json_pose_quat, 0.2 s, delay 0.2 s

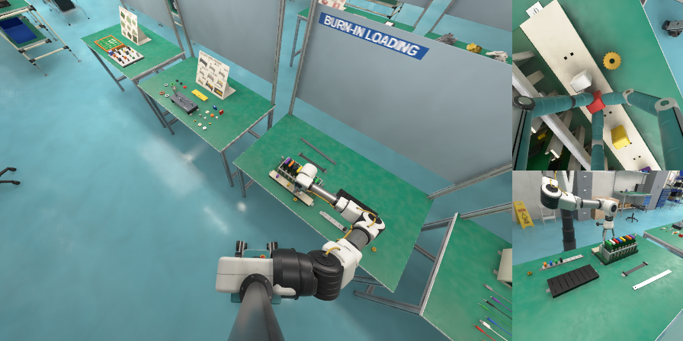R 506 -268 56, 3 2 -100, 19 98 3, 11, tips 0 -12 198, 10 6 197, -11 6 198. Base. Camera 37 -5 1198, 48 2 -88, 3 -100 0
{"arm": {"position": [0.506, -0.268, 0.056], "rotation": [0.015, 0.098, 0.995, 0.012], "gripper": 0.011, "thumb": [0.000, -0.012, 0.198], "index": [0.010, 0.006, 0.197], "middle": [-0.011, 0.006, 0.198]}, "base": [0.000, 0.000, 0.000]}

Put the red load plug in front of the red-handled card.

{"arm": {"position": [0.505, -0.268, 0.057], "rotation": [0.011, 0.097, 0.995, 0.012], "gripper": 0.000, "thumb": [0.000, -0.006, 0.196], "index": [0.003, 0.002, 0.195], "middle": [-0.003, 0.002, 0.196]}}
